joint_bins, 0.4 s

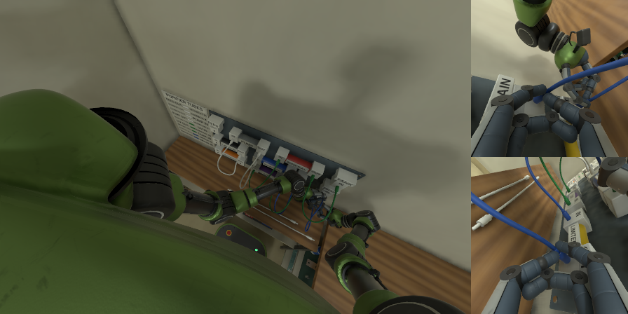R joints 30 19 46 21 -92 -91, 477 -267 877, 23 88 -42, 58 23 79, 0, tips 0 5 137, 12 17 146, -12 -21 98. L joints -39 12 76 27 -71 -17, 479 -245 995, 38 -84 -40, -50 18 -85, 0, tips 0 -1 140, 12 -13 145, -12 21 98. Torso joints 806. Base. Camera 81 30 1795, 44 24 -87, 48 -87 0

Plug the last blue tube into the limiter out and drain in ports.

127 130 125 128 129 127 0 128 125 134 128 128 128 128 128 128 129 129 127 129 128 127 0 128 121 122 128 128 128 128 128 128 128 128 128 128
